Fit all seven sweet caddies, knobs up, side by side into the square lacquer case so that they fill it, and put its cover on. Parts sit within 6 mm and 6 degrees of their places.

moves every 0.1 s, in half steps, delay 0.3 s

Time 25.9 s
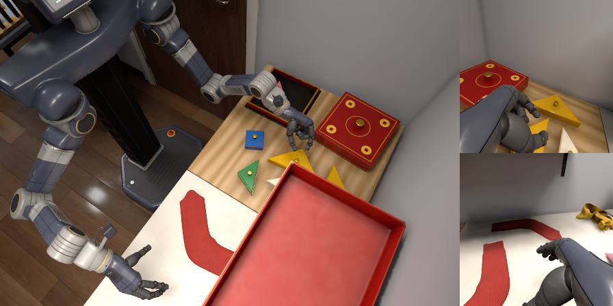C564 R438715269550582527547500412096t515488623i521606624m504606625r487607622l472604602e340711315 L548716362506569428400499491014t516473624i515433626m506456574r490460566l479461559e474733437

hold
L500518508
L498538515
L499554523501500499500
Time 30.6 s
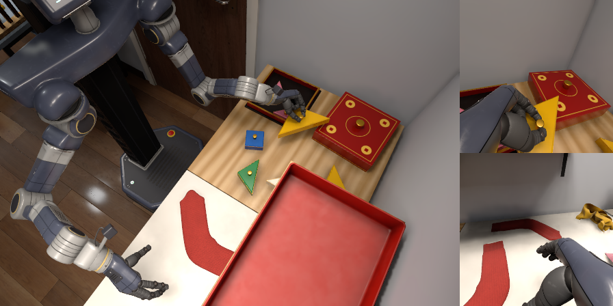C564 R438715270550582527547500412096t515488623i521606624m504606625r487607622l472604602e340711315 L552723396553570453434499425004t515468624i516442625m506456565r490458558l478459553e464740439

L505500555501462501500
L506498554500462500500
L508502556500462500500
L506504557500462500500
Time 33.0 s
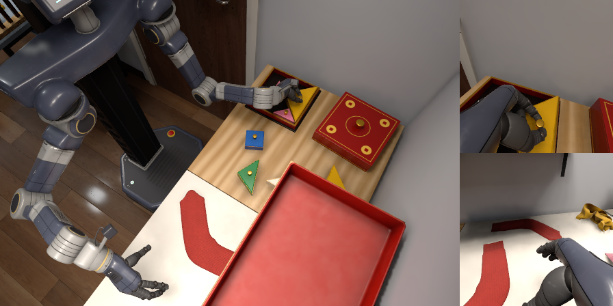C564 R438715270550582527547500412096t515488623i521606624m504606625r487607622l472604602e340711315 L557738427569572496499496400004t515468624i516442625m506456565r490458558l478459553e465740439

hold
Lt501496499i501504499
L500498503t500499500i500501500
L500496503t500501500i500499500
Lt500502500i500498500
L500496503t500503500i499497500
L500494503t500504500i499496500
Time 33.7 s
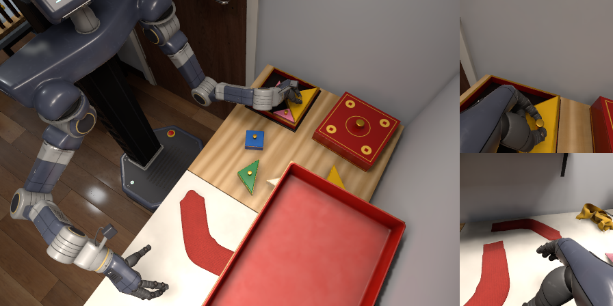C564 R438715270550582527547500412096t515488623i521606624m504606625r487607622l472604602e340711315 L557739427569572496499496400004t515468624i516441626m506456565r490458558l478459553e464740439

L499478501i499494500m500501503r500500502l500500502
L500458497500502500500m500502504
L504450475500512500500m500501507r500501506l501502505
L509454451500524500500
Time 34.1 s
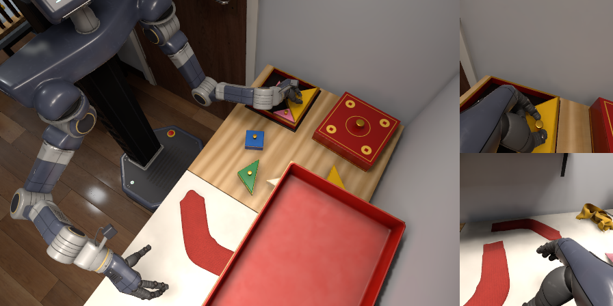C564 R438715270550582527547500412096t515488623i521606624m504606625r487607622l472604602e340711315 L557737427569572496499496400010t515471624i515437626m506456565r490458558l478459553e465740439

L513470434500532500500m500499504r500501505l500501504
L514490424501534499500m500500502l500500502
L516500423500536497500m500500502
L514500424500536497500m500500502r500500501
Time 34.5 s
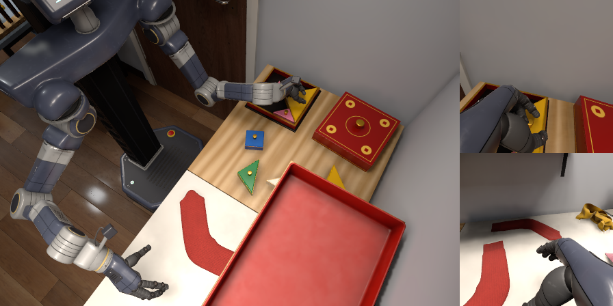C564 R438715270550582527547500412096t515488623i521606624m504606625r487607622l472604602e340711315 L558727419568572488486496401013t515473624i515433626m507457571r490459563l479461558e468737435

L514498424499536499500
L517498424499536499500
L517500424500536497500
L516500426500536497500
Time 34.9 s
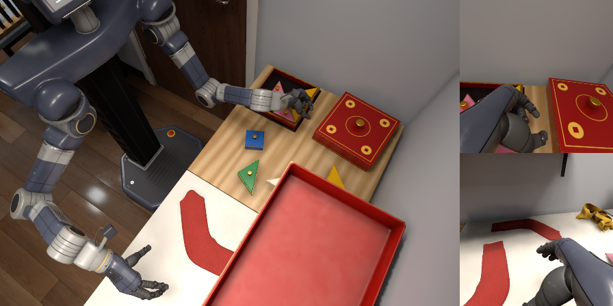C564 R438715270550582527547500412096t515488623i521606624m504606625r487607622l472604602e340711315 L562727401563572471461497408013t515473624i515433626m507457574r490460566l479461559e469735433

L514498424499536499500
L516498423499536499500e521482494
L517498424500538497500
L519500426501536499500
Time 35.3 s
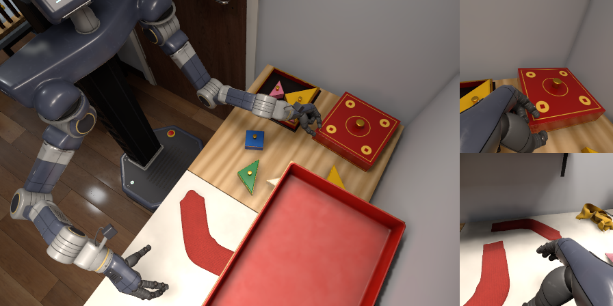C564 R438715270550582527547500412096t515488623i521606624m504606625r487607622l472604602e340711315 L566727383554571455438498422013t515473624i515433626m507457574r490460566l479461559e471733431

L519500423500536500500
L519502420499536499500
L518508419500536497500
L518514419500532497500
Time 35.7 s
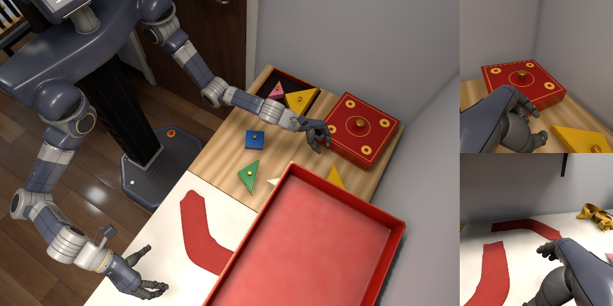C564 R438715270550582527547500412096t515488623i521606624m504606625r487607622l472604602e340711315 L569727365540571442419499442013t515473624i515433626m507457574r490460566l479461559e476728429

L515516434499524499500
L509516454499516499500
L504510478499508499500
hold
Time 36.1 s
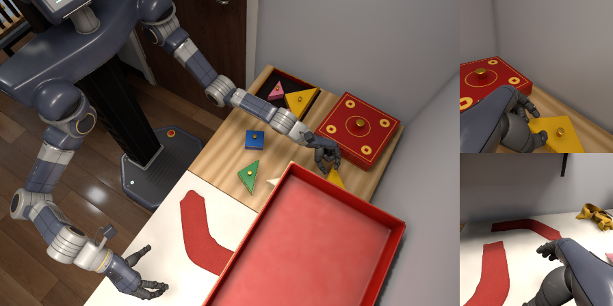C564 R438715270550582527547500412096t515488623i521606624m504606625r487607622l472604602e340711315 L573730346525571434407500464013t515473624i515433626m507457574r490460566l479461559e481720424

hold
hold
hold
hold
L505516490
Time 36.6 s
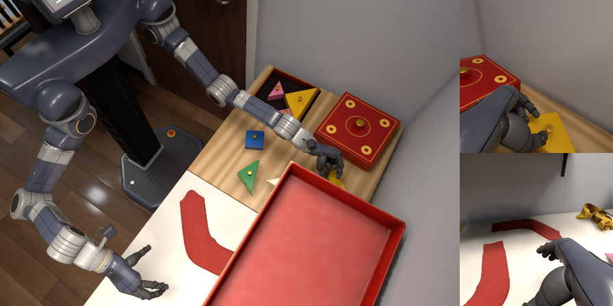C564 R438715270550582527547500412096t515488623i521606624m504606625r487607622l472604602e340711315 L574732341522570433405500469013t515473624i515433626m507457574r490460566l479461559e482717421

L508530479499500501500
L507532478
L505526482
L503520486
L502514490
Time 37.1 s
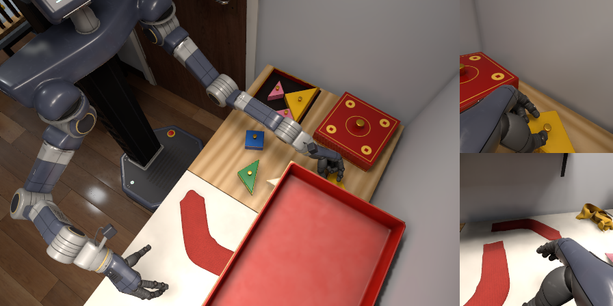C564 R438715270550582527547500412096t515488623i521606624m504606625r487607622l472604602e340711315 L575735339522570432405500469013t515473624i515433626m507457574r490460566l479461559e483714420

L502508496
hold
hold
Lt500496500i500505500
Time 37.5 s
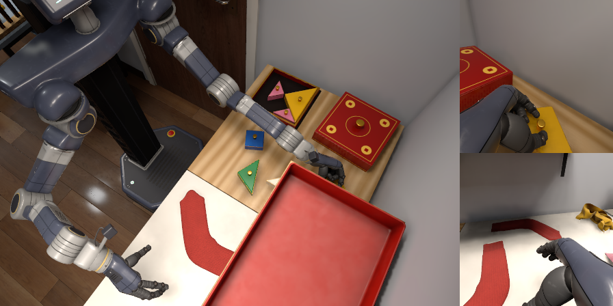C564 R438715270550582527547500412096t515488623i521606624m504606625r487607622l472604602e340711315 L576740335522570432405500469013t515473624i515433626m507457574r490460566l479461559e483710417

Lt501495500i501506500
Li501506500
Lt500495500i501506500
Lt500496500i501506500
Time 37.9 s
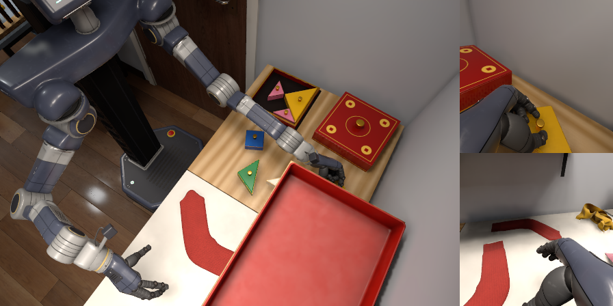C564 R438715270550582527547500412096t515488623i521606624m504606625r487607622l472604602e340711315 L576741335522570432405500469010t515471624i515435626m507457574r490460566l479461559e483710417

Lt500501500i501506500
Lt500497499i500504499
Lt501493498i501507497m500500498r500500498l500500498
L497494503t501491498i501505498m500500497r500500497
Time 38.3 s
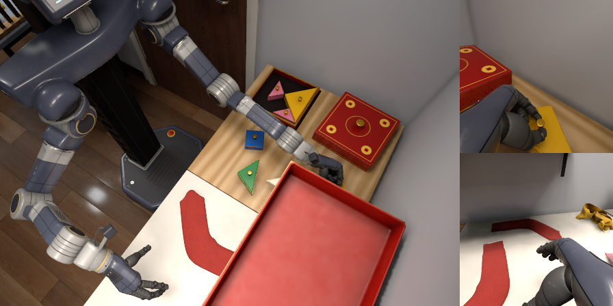C564 R438715270550582527547500412096t515488623i521606624m504606625r487607622l472604602e340711315 L576741335522570432405500469004t515468625i516441626m507457574r490460566l479461559e483710417

L497472503t501491498i501506498m500500497l501500497
L497446506499504499500i501507498m500500497r500500497
L494432514499514499500i501508497m500500497r500500497l501499498
L488436525500526500500m500500497l500500498
L485450530500534500500m500500497r500500497l500500498
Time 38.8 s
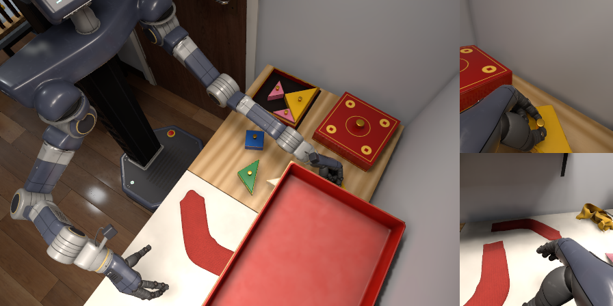C564 R438715270550582527547500412096t515488623i521606624m504606625r487607622l472604602e340711315 L576739335522570432405499469002t515467624i516442626m507457572r490460563l479461557e483710417

L483470532500538500500i501508498m500500497l500499498
L483484532499538501500
L483490532499538501500i501507498m500499498r499499499
L483494532500538500500
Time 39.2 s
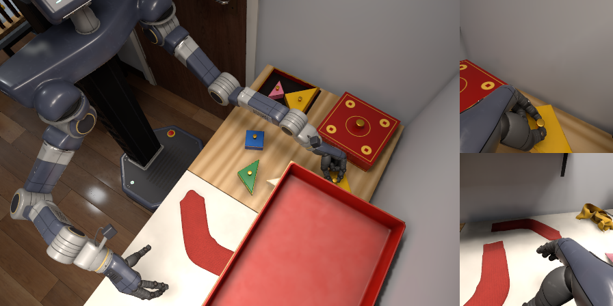C564 R438715270550582527547500412096t515488623i521606624m504606625r487607622l472604602e340711315 L573727339510570430401500485002t515466624i516442625m507457568r491460560l479461554e484713421

L483498532500538500500
L482504533500538500500m500500499r500499499l500499499
L482506536500538500500
L480512537500538500500
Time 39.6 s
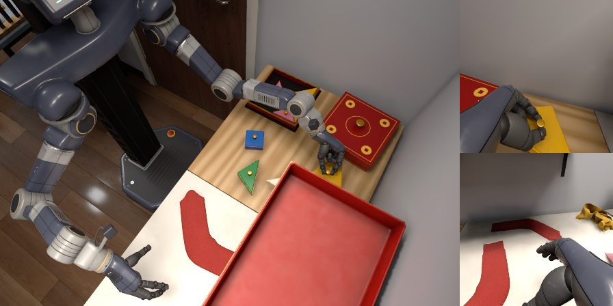C564 R438715270550582527547500412096t515488623i521606624m504606625r487607622l472604602e340711315 L569724345490570430401500514002t514466624i516443625m507456566r490459559l479459553e487715427

L477518537500538500500
L476528539499538501500
L474536543499536501500
L476540539500530500500
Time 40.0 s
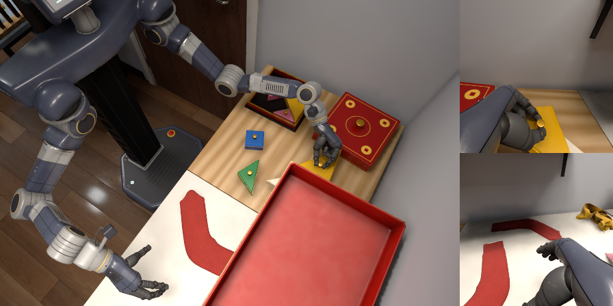C564 R438715270550582527547500412096t515488623i521606624m504606625r487607622l472604602e340711315 L564727352471570435409499541002t514466624i516443625m507456565r490458558l478458552e490715432

L479538530500520500500
L488522516500510500500
L495506507500504500500
hold
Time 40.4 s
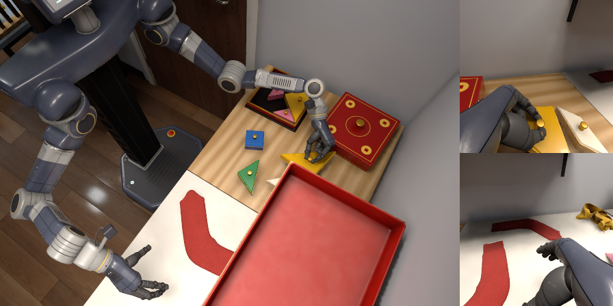C564 R438715270550582527547500412096t515488623i521606624m504606625r487607622l472604602e340711315 L558734360455570445422500563002t514466624i516443625m507456565r490458558l478458552e492714435

hold
L500504503t503492498
L500512503
L500514503499500501500
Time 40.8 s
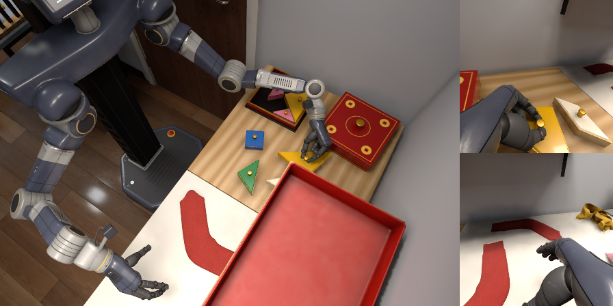C564 R438715270550582527547500412096t515488623i521606624m504606625r487607622l472604602e340711315 L557737362452570447426500567002t514467624i516443625m507456565r490458558l478458552e492714436

L498514504t502494499i501505499
Lt500498500i500502500
Lt499501500i500499500
L499496501t499502500i500498500
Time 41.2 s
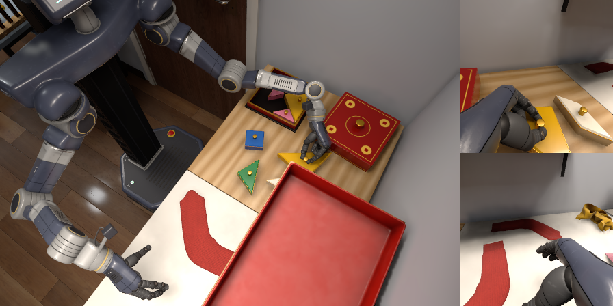C564 R438715270550582527547500412096t515488623i521606624m504606625r487607622l472604602e340711315 L557739362452570447426499567002t515467625i516443625m507456565r490458558l478458552e492714436

Lt500504499i500497499
Lt500504499i499496499
L499496501t500507499i499493499m500501503r500500502l500501502
Lt500504500i499494500m500502504l501503503
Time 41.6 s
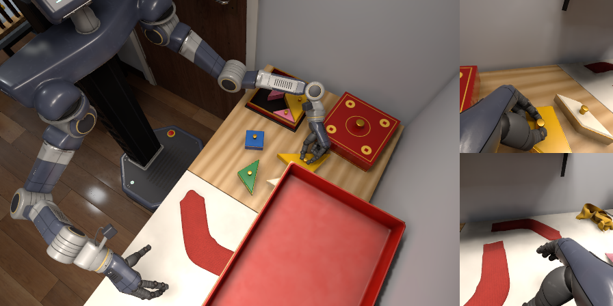C564 R438715270550582527547500412096t515488623i521606624m504606625r487607622l472604602e340711315 L557741362452569447426499567004t515467625i516441626m507456565r490458558l478458552e492715436

Lt500502500m499500507r500501506l501502504
Lm499500505l500501502
Lt500499500m500499504r500501505l500500502
L498494504r500501503l500500502
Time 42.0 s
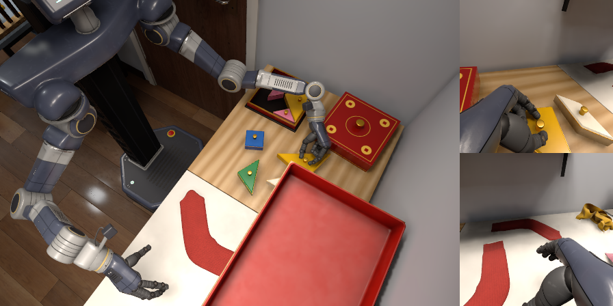C564 R438715270550582527547500412096t515488623i521606624m504606625r487607622l472604602e340711315 L557740362452569447426499567013t515474624i515435625m507457567r490458559l479460554e492714436

L498476504500498500500m500500502r500500502
L498458504500494500500r500500501l500500502
L496458504500482500500l500500502
L491468505500470500500
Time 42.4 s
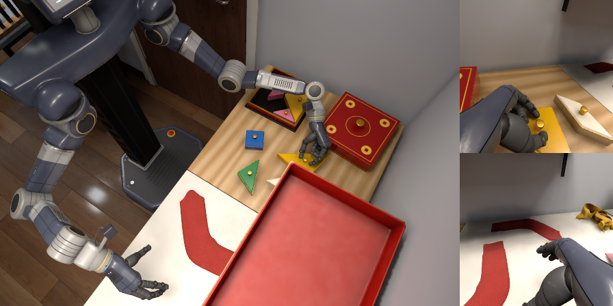C564 R438715270550582527547500412096t515488623i521606624m504606625r487607622l472604602e340711315 L557740362451569447426499567014t515474624i515433625m507457572r490460565l479461557e492714436

L488480505500464500500m500499501e464552514
L491484505500462500500
L491490505499462501500
L491492502499462501500
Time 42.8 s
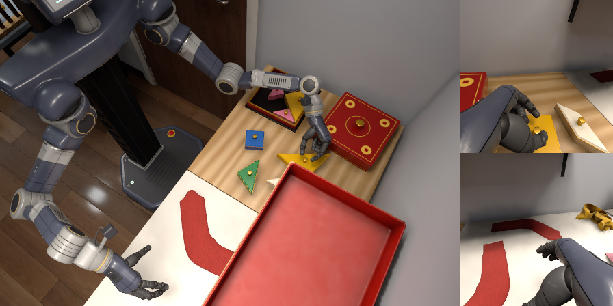C564 R438715270550582527547500412096t515488623i521606624m504606625r487607622l472604602e340711315 L557732363459570441417499556013t515473624i515433625m506457573r490460566l478461559e488720437

L491496502500462500500
L493496504500462500500
L490496504500464500500
L490496504500464500500
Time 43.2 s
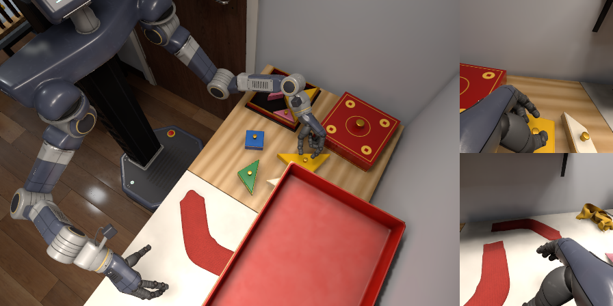C564 R438715270550582527547500412096t515488623i521606624m504606625r487607622l472604602e340711315 L555730363478570432405499530014t515473624i515433625m506456574r490460566l478461559e480729439

L491498502500462500500
L493498501500462500500
L493498501500462500500
L491500502500462500500
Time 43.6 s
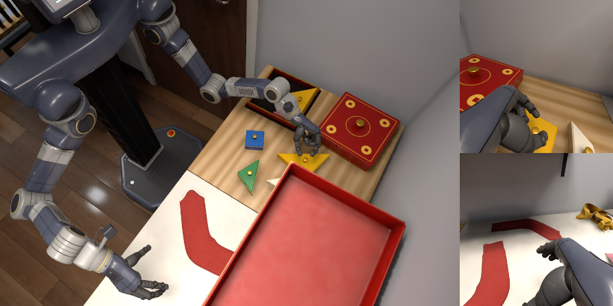C564 R438715270550582527547500412096t515488623i521606624m504606625r487607622l472604602e340711315 L554729363498570428400499502014t515473624i515433625m506456574r490460566l478461559e472735437

L491500502500462500500
L491500502500462500500
L491498502500462500500
L493498501500462500500
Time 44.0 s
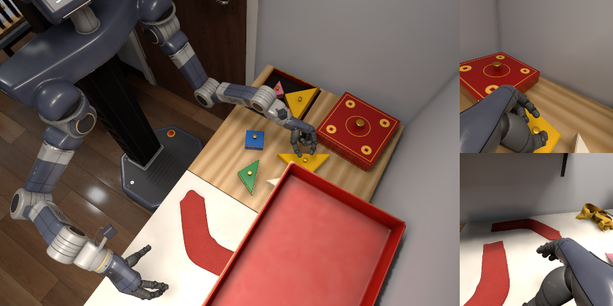C564 R438715270550582527547500412096t515488623i521606624m504606625r487607622l472604602e340711315 L554729363519570431404499474014t515473624i515433625m506456574r490460566l478461559e467737434

L492500500500464500500
L492502500500464500500
L492500500500462500500
L490500501500462500500
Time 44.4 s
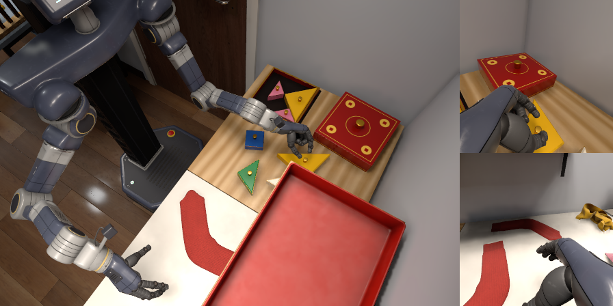C564 R438715270550582527547500412096t515488623i521606624m504606625r487607622l472604602e340711315 L553729364538570439415499447014t515473624i515433625m506456574r490460566l478461559e465736429

L490500501501462499500
L491502502500462500500
L490504501500462500500
L490506501501462501500
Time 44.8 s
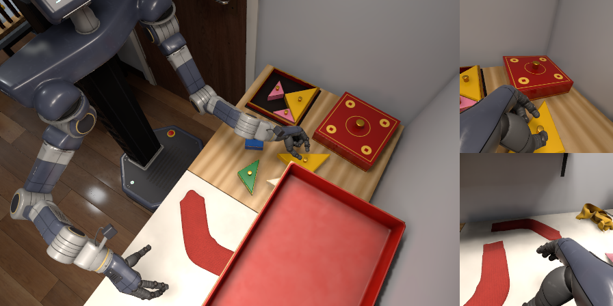C564 R438715270550582527547500412096t515488623i521606624m504606625r487607622l472604602e340711315 L552729364553570452433499426014t515473624i515433625m506456574r490460566l478461559e464732422

L487508501501464501500
L486508502500470500500
L490506504500482500500
hold
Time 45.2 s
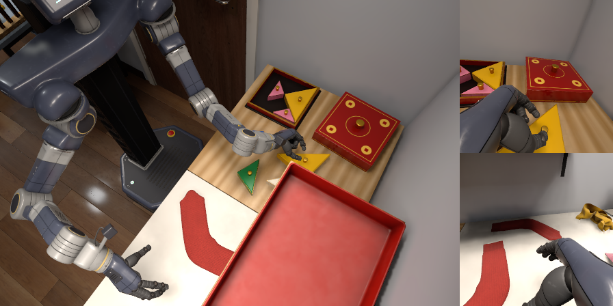C564 R438715270550582527547500412096t515488623i521606624m504606625r487607622l472604602e340711315 L550730364565570470457500410014t515473624i515433625m506456574r490460566l478461559e465726414

hold
hold
L511514498
L523530492
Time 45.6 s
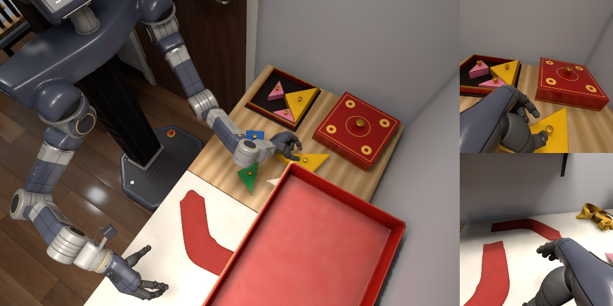C564 R438715270550582527547500412096t515488623i521606624m504606625r487607622l472604602e340711315 L548732364569570480471501404014t515473624i515433625m506456574r490460566l478461559e465722410

L524534494499500501500
L520528495
L516520496
L513516499
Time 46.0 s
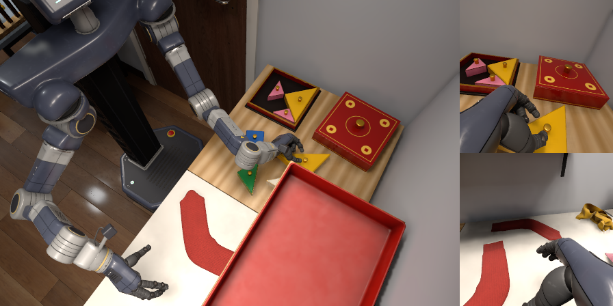C564 R438715270550582527547500412096t515488623i521606624m504606625r487607622l472604602e340711315 L550734364568570480471501404014t515473624i515433625m506456574r490460566l478461559e466721410

hold
hold
hold
Lt500497500i500504500
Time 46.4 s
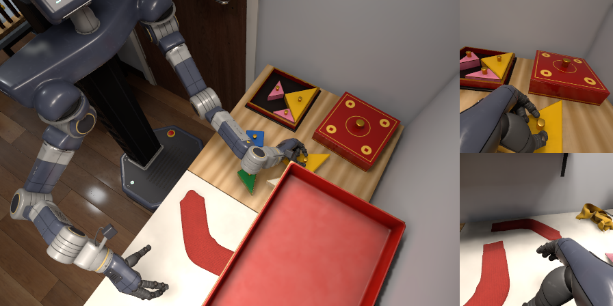C564 R438715270550582527547500412096t515488623i521606624m504606625r487607622l472604602e340711315 L555741362568570479471500404014t515473624i515433625m506456574r490460566l478461559e468718409

Lt500496500
Li500505500
Lt500496500i500505500
Li501505500
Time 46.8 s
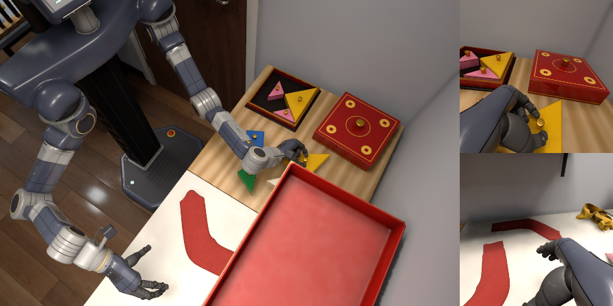C564 R438715270550582527547500412096t515488623i521606624m504606625r487607622l472604602e340711315 L555741362568570479471500404012t515472624i515435625m506456574r490460566l478461559e468718409

Lt500497500i501505500
Lt500497500i500501500
Lt500501500i500502499
Lt501496499i501506498m500500498r500500499l501500499
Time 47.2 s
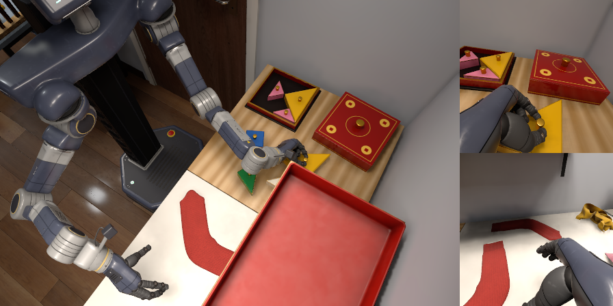C564 R438715270550582527547500412096t515488623i521606624m504606625r487607622l472604602e340711315 L555741362568570479471500404005t515468624i516440626m506456574r490460566l478461559e468718409

Li501505498m500500497r500500497l501500497
L500494503t500496499
L500474503i500504499m500500497r500500497
L500446506500502500500m500500497r500499498l500499498
L499422520500504500500t501496499m500500497r500499498
L498412540500506500500
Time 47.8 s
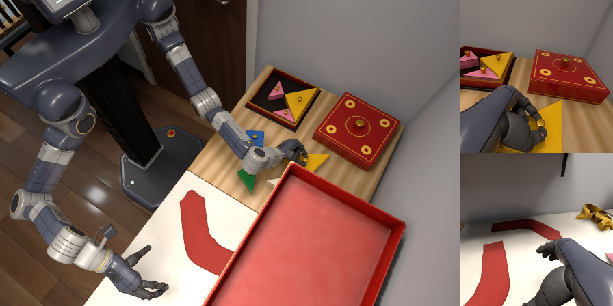C564 R438715270550582527547500412096t515488623i521606624m504606625r487607622l472604602e340711315 L555741362568570479471500404004t515468624i516441625m506456572r490460564l479461557e468718409

L497428568499512499500t502495499l500500499
L498454592499516499500t502494499i501505499m500500498r500499498
L498478608500518500500t502493498i501506498l500500499
L498490610500518500500t501493498i501507498m500500497r499499498l500499498
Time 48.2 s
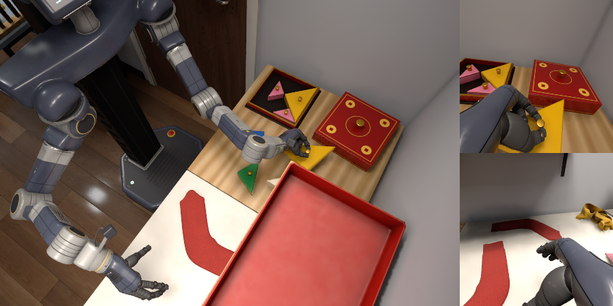C564 R438715269550582527547500412096t515488623i521606624m504606625r487607622l472604602e340711315 L555728364567571478469500405004t514468624i516441625m506456569r490459561l479460555e469719410

L498498610501518499500t501493498r499500498
L498498608500520497500
L498496610499520499500
L498496610500518500500
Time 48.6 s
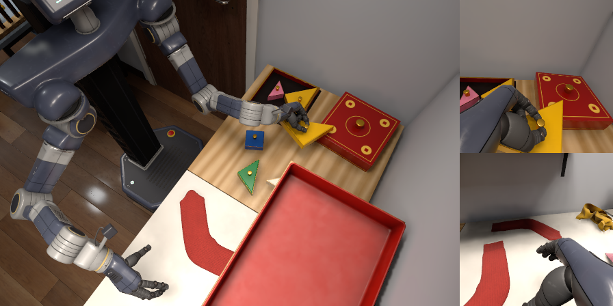C564 R438715270550582527547500412096t515488623i521606624m504606625r487607622l472604602e340711315 L554720384564571469457499410003t515467624i516442625m507456567r490458560l479460554e466732424

L498498610500518500500
L497500609500518500500
L498500610500518500500
L500502609500520500500
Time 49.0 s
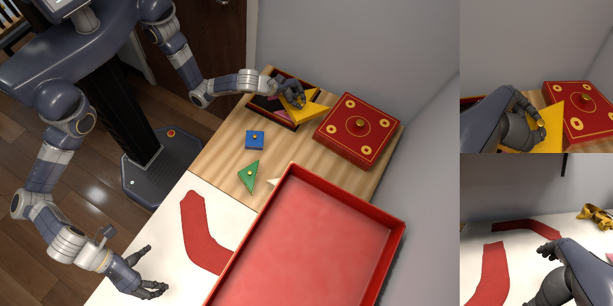C564 R438715270550582527547500412096t515488623i521606624m504606625r487607622l472604602e340711315 L553720410558570459443500418003t515467624i516442625m507456566r490458558l478459553e461741438

L498512605500518500500
L497522598499514499500
L497528576499510499500
L498528551500506500500
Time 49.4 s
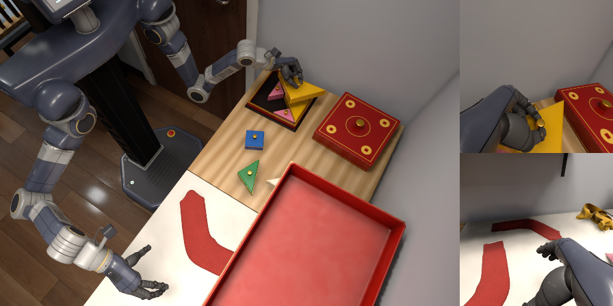C564 R438715270550582527547500412096t515488623i521606624m504606625r487607622l472604602e340711315 L553720431552570452433499426003t514467624i516442625m507456566r490458558l478459553e457745447

L499516525
hold
hold
L499500501500500500500
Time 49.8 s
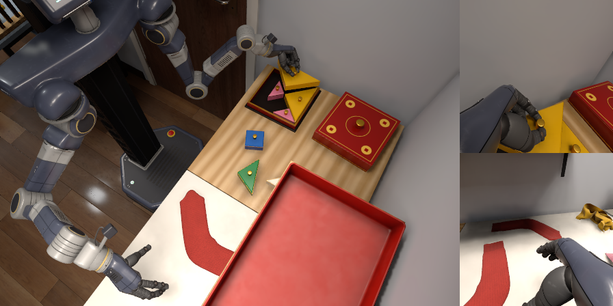C564 R438715270550582527547500412096t515488623i521606624m504606625r487607622l472604602e340711315 L552726450547570447426499433003t514467624i516442625m507456566r490458558l478459553e453747453

hold
hold
L497506503499494501500
L496516501497488503500t503493498m500500499r500499499
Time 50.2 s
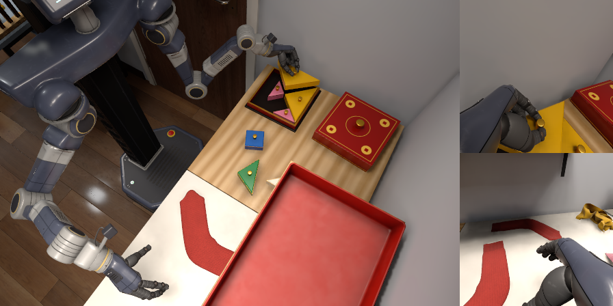C564 R438715270550582527547500412096t515488623i521606624m504606625r487607622l472604602e340711315 L552727451547570447425500433003t514467624i516442625m507456566r490458558l478459553e453747453

L496520498499490501500
L497520500
L497518503
L498518504
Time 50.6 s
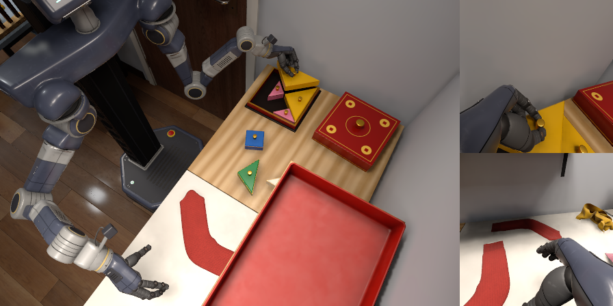C564 R438715270550582527547500412096t515488623i521606624m504606625r487607622l472604602e340711315 L552729451549570448429498430003t514467624i516442625m507456566r490458558l478459553e451748453

L500520503
L499522501
L497522503
L498520504
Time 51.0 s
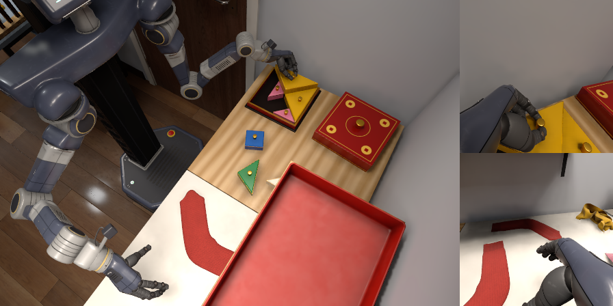C564 R438715270550582527547500412096t515488623i521606624m504606625r487607622l472604602e340711315 L551733451550570449430498429003t516467624i516442625m507456565r490458558l478459553e447749453

hold
L499500501
L499500501
hold
